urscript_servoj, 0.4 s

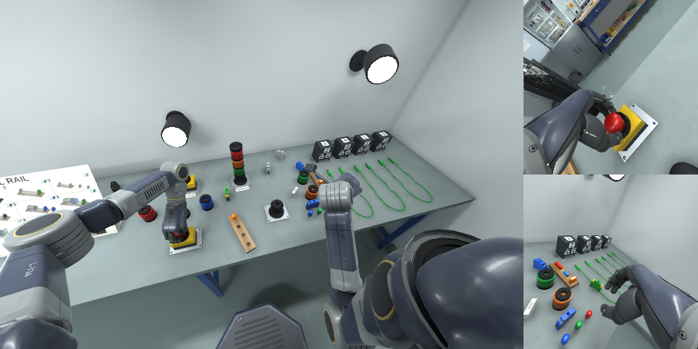R joints 39 5 -29 123 -33 -85 51, 424 -380 1012, 31 -15 -94, 36 -90 26, 28, tips 15 26 124, 24 68 125, 7 69 125, -10 40 66, -21 39 59. L joints 21 72 -98 52 90 -109 -164, 467 208 892, -1 0 -100, 95 -30 0, 35, tips 16 -21 124, 24 -71 125, 6 -71 126, -10 -43 56, -22 -42 51. Torso joints 656. Base. Camera 112 -19 1517, 66 -17 -73, -25 -97 0
servoj([0.6746, 0.0813, -0.5000, 2.1526, -0.5789, -1.4890, 0.8971]) # right
rq_move(182) # right
set_thumb([0.015, 0.026, 0.124]) # right
set_index([0.024, 0.068, 0.125]) # right
set_middle([0.007, 0.069, 0.125]) # right
set_ring([-0.010, 0.040, 0.066]) # right
set_little([-0.021, 0.039, 0.059]) # right
servoj([0.3750, 1.2511, -1.7046, 0.9038, 1.5669, -1.8972, -2.8702]) # left
rq_move(163) # left
set_thumb([0.016, -0.021, 0.124]) # left
set_index([0.024, -0.071, 0.125]) # left
set_middle([0.006, -0.071, 0.126]) # left
set_ring([-0.010, -0.043, 0.056]) # left
set_little([-0.022, -0.042, 0.051]) # left
set_torso([0.656])
set_base([0.000, 0.000, 0.0000])

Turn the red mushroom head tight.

servoj([0.6739, 0.0809, -0.5007, 2.1509, -0.5802, -1.4879, 0.8988]) # right
set_index([0.023, 0.068, 0.125]) # right
set_little([-0.021, 0.039, 0.060]) # right
servoj([0.4242, 1.2289, -1.6484, 0.8591, 1.6532, -1.8659, -2.6598]) # left
rq_move(137) # left
set_thumb([0.016, -0.017, 0.124]) # left
set_index([0.024, -0.076, 0.126]) # left
set_middle([0.006, -0.075, 0.126]) # left
set_ring([-0.010, -0.044, 0.055]) # left
set_little([-0.021, -0.041, 0.052]) # left
set_base([0.000, 0.000, 0.0002])
